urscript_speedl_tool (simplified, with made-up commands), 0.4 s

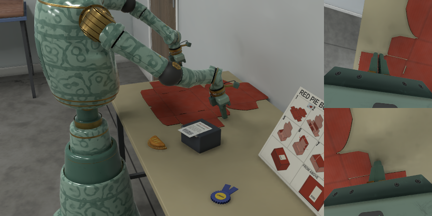R 260 843 1689, 27 96 9, 30 1 -95, 0. L 86 802 2139, 23 97 8, 32 1 -95, 4. Base. Camera 1638, -1 43 90, 100 2 0

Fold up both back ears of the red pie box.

right: speedl(in_tool([0.000, 0.000, 0.000, 0.00, 0.00, 0.00]), a=5)
right: rq_move(255)
left: speedl(in_tool([0.019, 0.048, 0.119, -0.01, 0.05, 0.03]), a=5)
left: rq_move(255)
set_base([0.000, 0.000, 0.000])
